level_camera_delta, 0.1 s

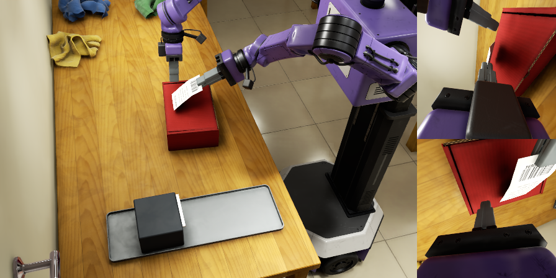R -110 904 1120, -1 97 -26, 13 -26 -96, 0. L -22 866 1052, -88 46 -13, 46 89 6, 0. Base. Camera 1028, 0 73 69, 100 0 0

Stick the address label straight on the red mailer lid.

R500500500 L501508500500501500499 B500500500
